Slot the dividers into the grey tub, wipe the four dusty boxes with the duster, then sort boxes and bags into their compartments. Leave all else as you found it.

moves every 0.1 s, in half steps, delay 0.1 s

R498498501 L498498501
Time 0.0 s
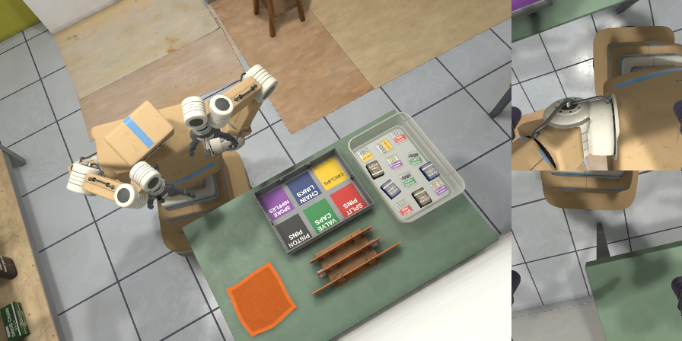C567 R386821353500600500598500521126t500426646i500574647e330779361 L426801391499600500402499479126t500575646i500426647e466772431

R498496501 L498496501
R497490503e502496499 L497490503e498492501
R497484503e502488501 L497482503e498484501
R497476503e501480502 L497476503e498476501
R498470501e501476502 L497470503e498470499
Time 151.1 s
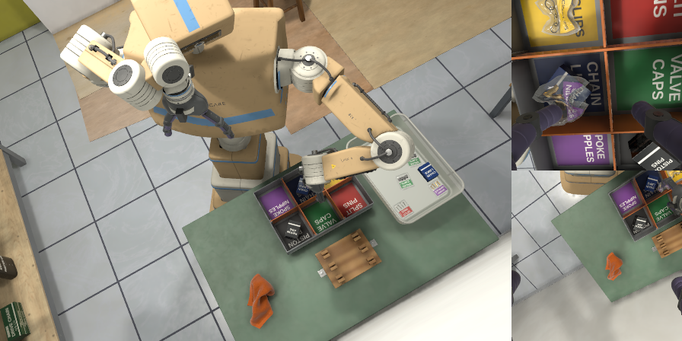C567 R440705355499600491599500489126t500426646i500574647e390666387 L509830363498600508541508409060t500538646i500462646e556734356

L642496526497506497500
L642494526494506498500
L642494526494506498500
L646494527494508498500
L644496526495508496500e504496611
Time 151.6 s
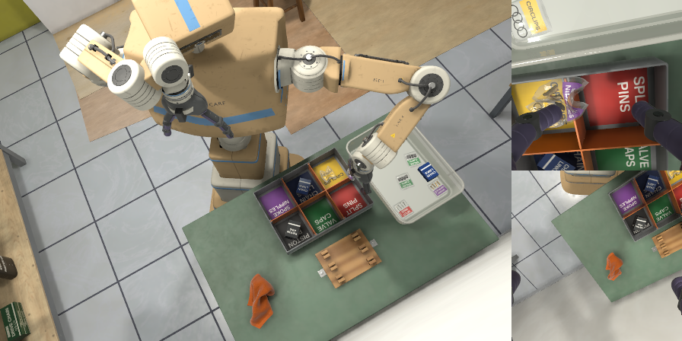C567 R440705356499600491599500489126t500426646i500574647e390666386 L545830368498600505536506407060t500538646i500462646e577728396

L642500526493508496500e498500589
L631512523492508498500e495502553
L605540519
L577568514
L542574506499502496500e505504433
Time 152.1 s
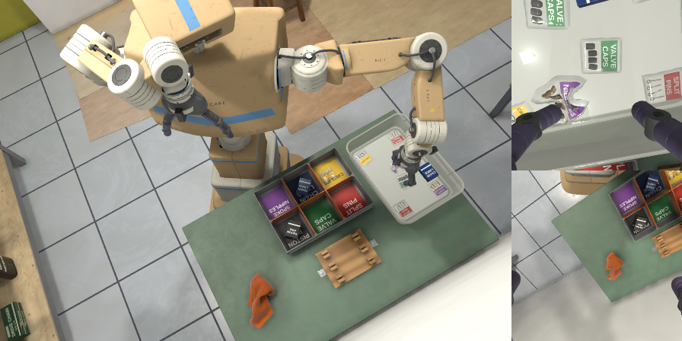C567 R440705356499600490599500489126t500426646i500574647e390666386 L580833373498600501531501405060t500538646i500462646e577728414

L516562502e501504432
L499538504499502498500
hold
hold
hold
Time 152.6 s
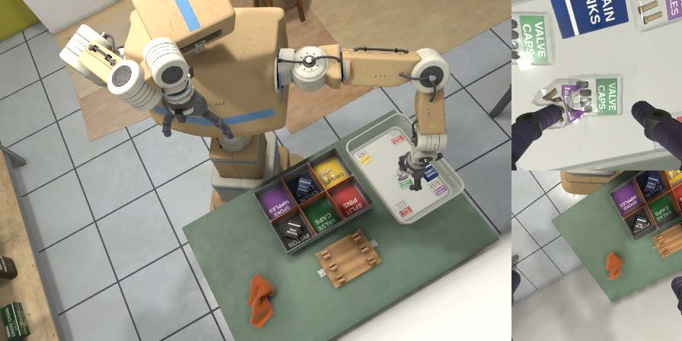C567 R440705355499600491599500489126t500426646i500574647e390665386 L586847374500600500530501405060t500538646i500462646e578729403

hold
hold
L496498499
hold
hold
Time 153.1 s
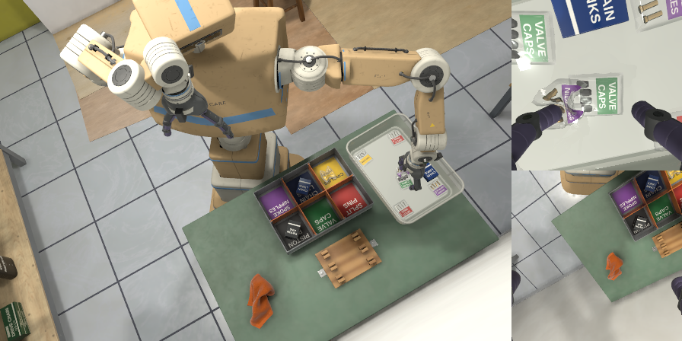C567 R440705355499600491599500489126t500426646i500574647e390666386 L585847374500600500530500405060t500538646i500462646e578729403

L498496501
hold
hold
hold
hold
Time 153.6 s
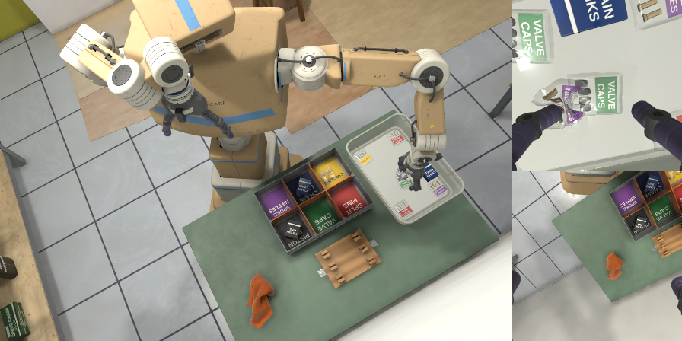C567 R440705356499600491599500489126t500426646i500574647e390666386 L585847374500600500530500405060t500538646i500462646e578729402

hold
hold
hold
hold
hold
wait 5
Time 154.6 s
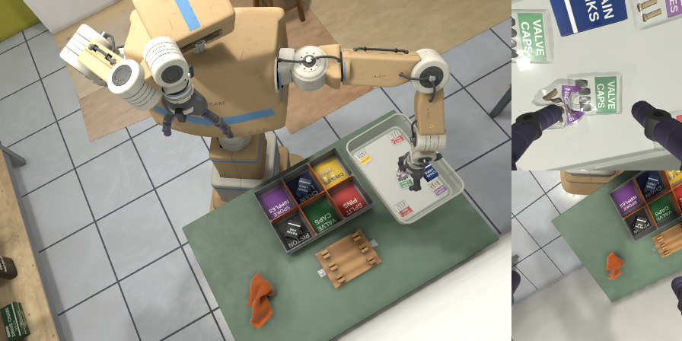C567 R440705356499600491599500489126t500426646i500574647e390666386 L585847374500600500530500405060t500538646i500462646e578729402

hold
hold
hold
hold
hold
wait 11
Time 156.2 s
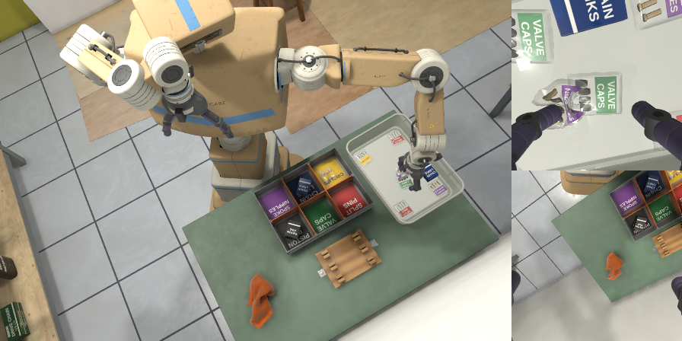C567 R440705356499600491599500489126t500426646i500574647e390666386 L585847374500600500530500405060t500538646i500462646e578729402

hold
hold
hold
hold
hold
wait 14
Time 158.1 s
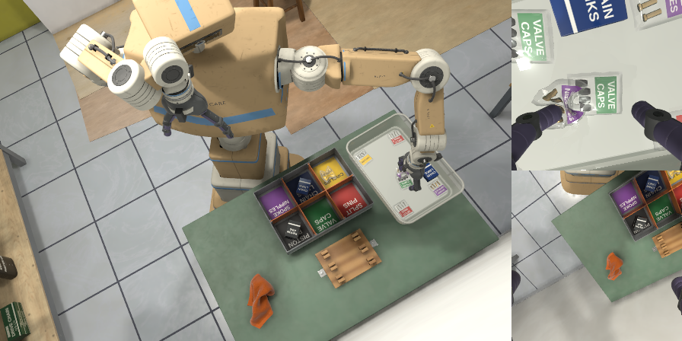C567 R440705356499600491599500489126t500426646i500574647e390666386 L585847374500600500530500405060t500538646i500462646e578729402

hold
hold
hold
hold
hold
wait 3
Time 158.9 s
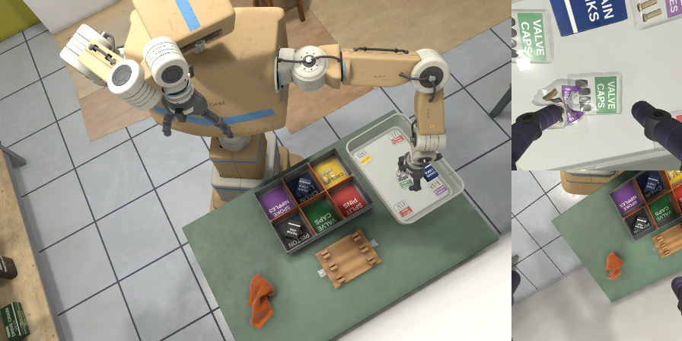C567 R440705356499600491599500489126t500426646i500574647e390666386 L585847374500600500530500405060t500538646i500462646e578729402

hold
hold
hold
hold
hold
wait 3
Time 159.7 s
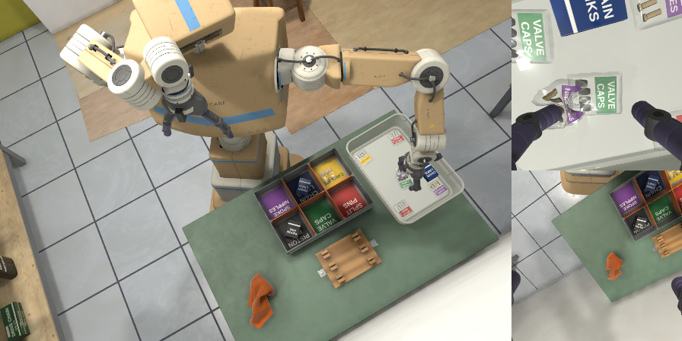C567 R440705356499600491599500489126t500426646i500574647e390666386 L585847374500600500530500405060t500538646i500462646e578729402

L498494501t500498500i500502500
L498492501t500488500i500512500
L497492503
L499488504t500488500i500512500
L499468502t500488500i500512500
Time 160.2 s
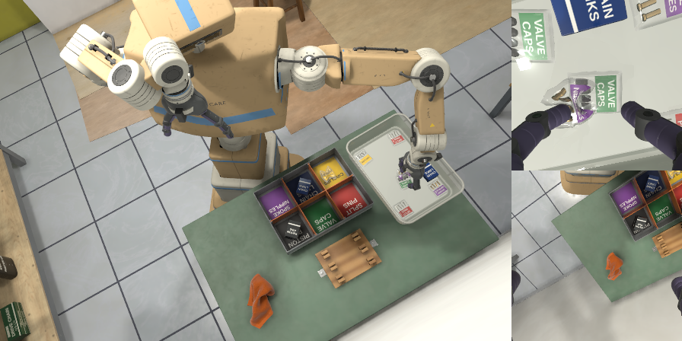C567 R440705356499600491599500489126t500426646i500574647e390666386 L585846374500600500530500405040t500528646i500472647e578729403

L496446501t500488500i500512500e501482534
Re505506495 L477418500t500498499i500503499e499476548
L454402495500498500500t500495498i500508497e495476553
L418420489504496501500t500499500i500501500e500490529
L383454481506494502500t500495499i500506499
